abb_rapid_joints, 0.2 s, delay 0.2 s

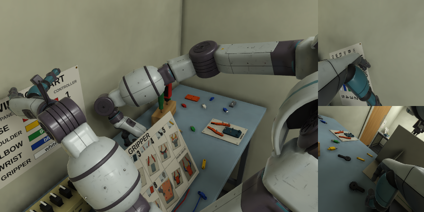R joints 85 13 -106 56 109 -102 -151, 665 -78 65, -4 -2 -100, -97 -23 5, 14, tips 24 34 133, 26 82 135, 9 54 93. L joints 36 10 10 114 33 -67 98, 781 247 496, 64 -76 9, -72 -55 43, 119, tips 21 14 152, 30 -130 154, 6 -130 154. Torso joints 562. Base. Camera 83 677 868, 45 -72 -52, -85 -53 0
T_ROB_R: MoveAbsJ [84.7,13.3,-105.5,55.7,108.8,-101.9,-150.5], vmax, fine, tool0;
T_ROB_R: g_MoveTo 14.1;
T_ROB_R: Set_thumb [24.4,33.8,133.4];
T_ROB_R: Set_index [25.6,82.3,135.2];
T_ROB_R: Set_middle [8.8,54.3,92.8];
T_ROB_L: MoveAbsJ [36.3,10.0,9.8,114.1,33.0,-67.3,98.1], vmax, fine, tool0;
T_ROB_L: g_MoveTo 119.0;
T_ROB_L: Set_thumb [21.4,13.5,151.9];
T_ROB_L: Set_index [29.9,-129.6,153.6];
T_ROB_L: Set_middle [5.8,-130.1,154.5];
Set_torso [561.9];
Set_base [0.0,0.0,0.0];

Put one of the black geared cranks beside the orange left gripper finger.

T_ROB_R: MoveAbsJ [82.5,11.0,-105.5,51.1,107.3,-100.5,-152.2], vmax, fine, tool0;
T_ROB_R: Set_thumb [24.4,33.6,133.5];
T_ROB_R: Set_index [25.4,82.0,135.1];
T_ROB_R: Set_middle [8.8,54.5,92.3];
T_ROB_L: MoveAbsJ [36.3,10.0,9.9,114.1,33.2,-67.2,98.0], vmax, fine, tool0;
T_ROB_L: Set_thumb [21.3,13.5,151.9];
Set_base [-0.1,-0.1,0.0];
